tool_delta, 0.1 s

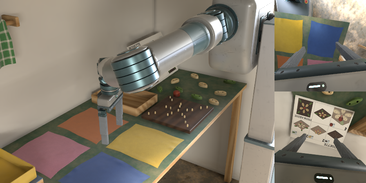R 197 616 2003, -62 59 51, -55 14 -82, 118. L -109 668 1067, 0 100 0, -33 0 -94, 128. Base. Camera 890, -1 43 90, 100 2 0

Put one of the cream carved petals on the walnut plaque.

R535490493501516507494 L500500500 B500500500
